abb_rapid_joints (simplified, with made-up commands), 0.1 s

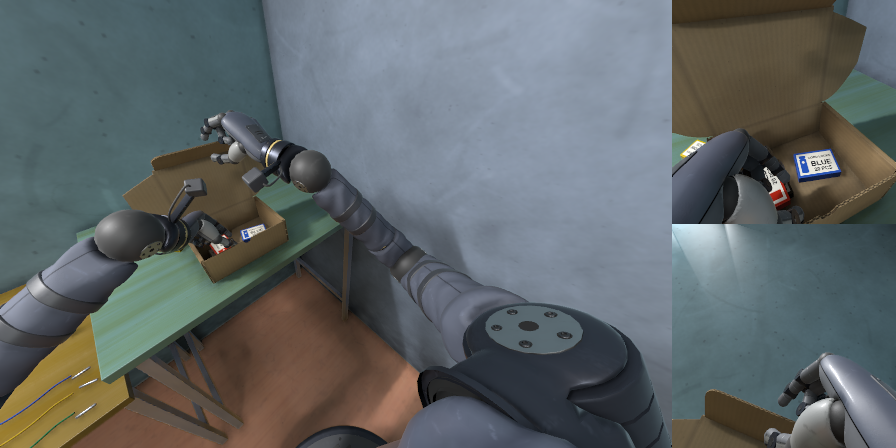R joints 48 28 -26 116 24 -42 37, 627 -83 273, 73 53 -43, 46 7 88, 14, tips 15 27 124, 15 68 126, 6 43 74, -10 40 65, -21 39 59. L joints 68 22 -62 103 -136 74 -95, 582 -47 74, 3 -54 -84, -100 -6 0, 15, tips 15 -25 125, 15 -67 126, 6 -43 74, -10 -40 66, -21 -39 59. Torso joints 554. Base. Camera 121 -47 445, 64 -42 -65, -55 -83 0
T_ROB_R: MoveAbsJ [47.8,27.9,-25.6,115.5,24.4,-42.2,37.0], v10, fine, tool0;
T_ROB_R: g_MoveTo 14.0;
T_ROB_R: Set_thumb [15.3,26.7,124.4];
T_ROB_R: Set_index [15.5,68.0,125.6];
T_ROB_R: Set_middle [6.3,43.4,73.6];
T_ROB_R: Set_ring [-9.6,40.1,65.1];
T_ROB_R: Set_little [-21.4,38.9,59.2];
T_ROB_L: MoveAbsJ [68.0,22.3,-61.9,102.7,-136.4,74.0,-95.0], v10, fine, tool0;
T_ROB_L: g_MoveTo 15.1;
T_ROB_L: Set_thumb [14.7,-25.4,124.7];
T_ROB_L: Set_index [15.3,-67.5,125.9];
T_ROB_L: Set_middle [6.1,-43.4,74.3];
T_ROB_L: Set_ring [-10.2,-40.2,65.7];
T_ROB_L: Set_little [-21.4,-38.6,59.1];
Set_torso [554.2];
Set_base [0.0,0.0,0.0];

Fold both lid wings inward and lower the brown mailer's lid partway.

T_ROB_R: MoveAbsJ [49.3,28.9,-25.3,115.1,27.3,-44.7,37.8], v60, fine, tool0;
T_ROB_R: g_MoveTo 14.2;
T_ROB_R: Set_thumb [15.4,26.7,124.5];
T_ROB_R: Set_index [15.4,68.1,125.3];
T_ROB_R: Set_middle [6.3,43.5,73.9];
T_ROB_R: Set_ring [-9.7,40.1,65.3];
T_ROB_R: Set_little [-21.3,39.0,58.4];
T_ROB_L: MoveAbsJ [69.1,22.4,-61.1,102.2,-135.1,74.6,-95.4], v50, fine, tool0;
T_ROB_L: g_MoveTo 15.0;
T_ROB_L: Set_thumb [14.7,-24.8,124.2];
T_ROB_L: Set_index [15.2,-67.2,125.9];
T_ROB_L: Set_middle [6.0,-43.3,73.6];
T_ROB_L: Set_ring [-10.2,-40.1,65.7];
T_ROB_L: Set_little [-20.6,-38.8,58.8];
